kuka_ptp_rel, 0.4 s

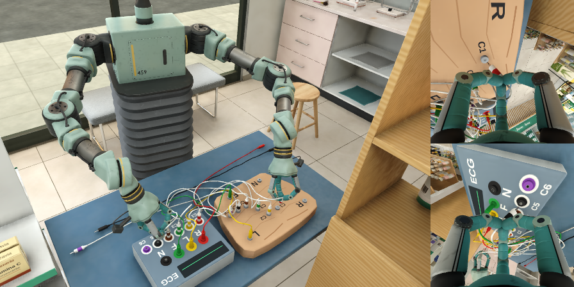R joints 79 24 -87 55 -104 67 15, 701 -130 122, 28 38 -88, -96 15 -24, 2, tips 0 -8 132, 7 4 129, -8 7 132. L joints 78 39 -90 69 -122 61 62, 697 283 108, 45 -12 -88, 66 71 24, 1, tips 0 8 133, 6 -4 130, -7 -7 133. Torso joints 414. Base. Camera 1313 -240 929, -73 32 -61, 37 93 4

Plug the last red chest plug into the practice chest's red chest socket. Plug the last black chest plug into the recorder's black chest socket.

R: PTP_REL {A1 -1.14, A2 -0.35, A3 0.08, A4 -0.61, A5 -0.04, A6 -1.08, A7 -0.12}
R: GRIP(0.0)
L: PTP_REL {A1 -1.14, A2 -0.59, A3 0.08, A4 -0.48, A5 -0.55, A6 -1.02, A7 0.76}
L: GRIP(0.0)
